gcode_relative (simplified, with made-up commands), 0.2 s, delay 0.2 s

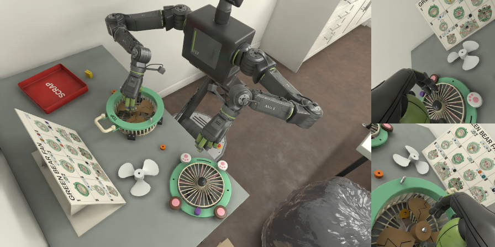R 471 -64 115, -1 -1 -100, 92 39 -2, 52, tips 15 14 124, 24 80 125, 6 81 126, -10 40 66, -21 39 59. L 440 315 198, 0 0 -100, -100 0 0, 54, tips 15 -12 124, 24 -81 125, 6 -81 125, -10 -40 66, -21 -39 60. Base. Camera 921 536 962, -50 -35 -79, -68 72 12

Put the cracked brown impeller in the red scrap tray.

T1 G91 G1 X0.0 Y0.1 Z-11.3 A0.0 B0.0 C0.0 S52.1
